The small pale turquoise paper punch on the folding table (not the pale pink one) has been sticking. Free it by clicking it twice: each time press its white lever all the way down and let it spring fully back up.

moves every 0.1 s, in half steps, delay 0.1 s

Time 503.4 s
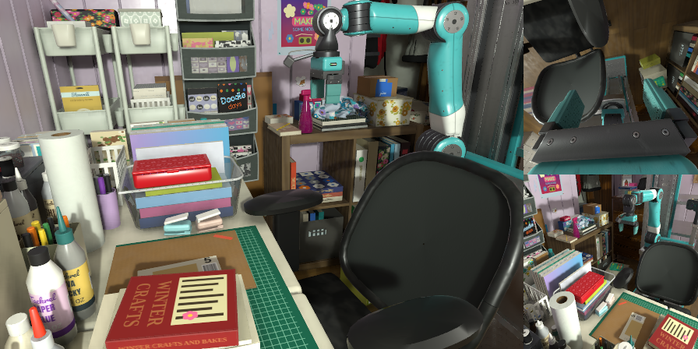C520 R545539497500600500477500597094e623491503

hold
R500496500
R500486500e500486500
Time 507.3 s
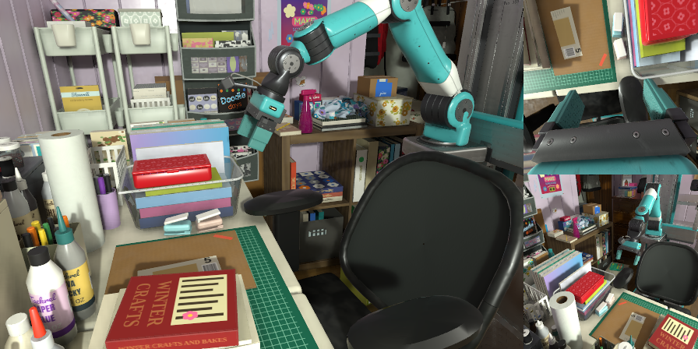C520 R490559451454588492472494596094e579482481

R428566443497498519500
R426568441497498519500
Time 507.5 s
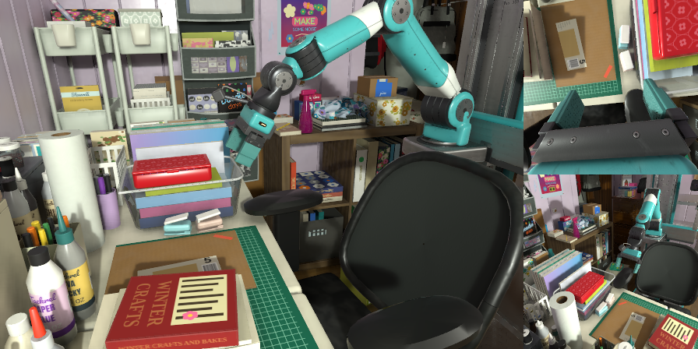C520 R482566445448585491472493596094e573489476

R425568446497498519500
R428568447496498518500
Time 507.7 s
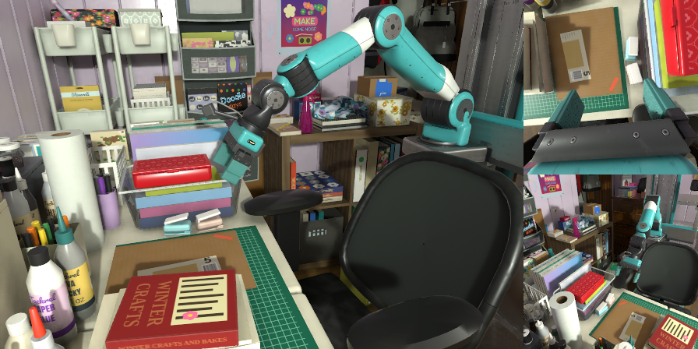C520 R475573439443581490472492596094e568498472

R432566454496498518500
R439558465496498518500
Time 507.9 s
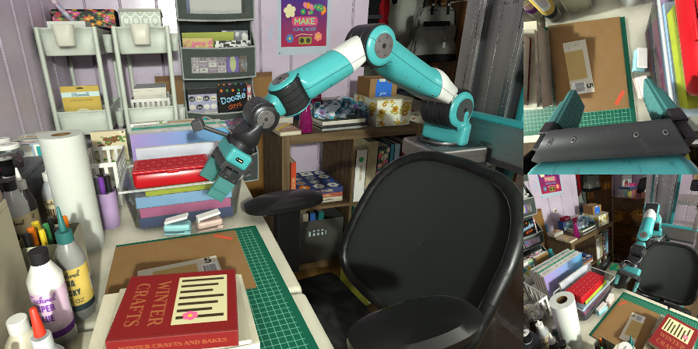C520 R468580434438578488471492595094e563508469

R448548477498498517500
R459542486498498515500
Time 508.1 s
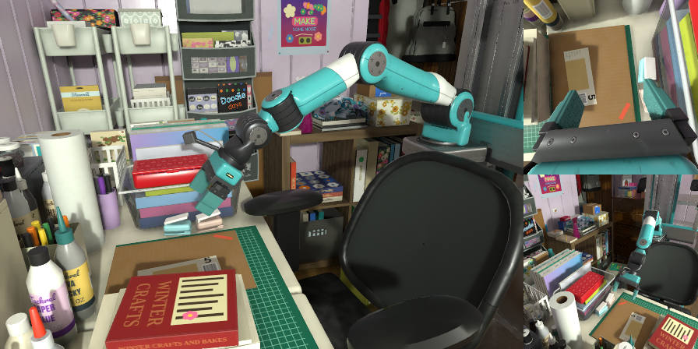C520 R462586431434574487471491595094e560517467

R472528495499498511500
R480522501500500506500
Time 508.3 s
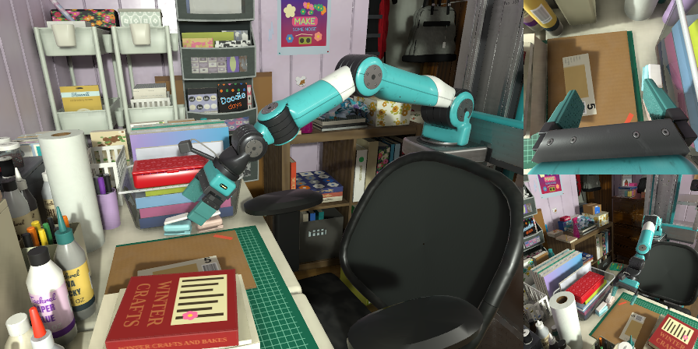C520 R459589430431571486471490595094e559522466

hold
hold
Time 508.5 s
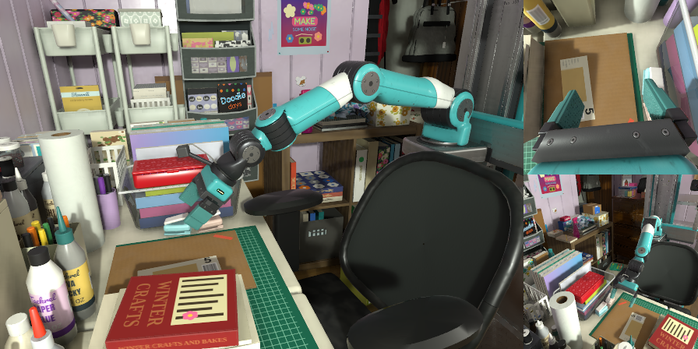C520 R458591431430571487471490595094e558524466

hold
hold
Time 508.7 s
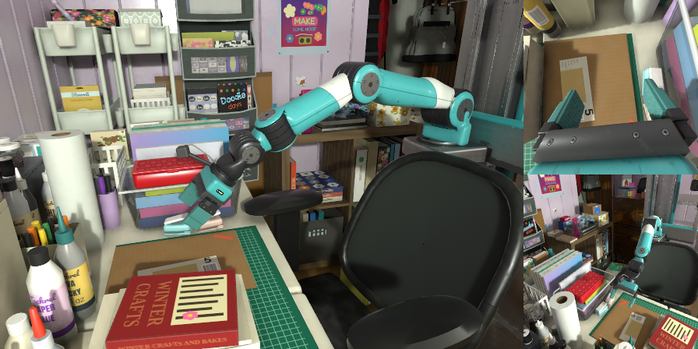C520 R458591431430570487471490595094e558524466

R492504508
R484510517
R476518527
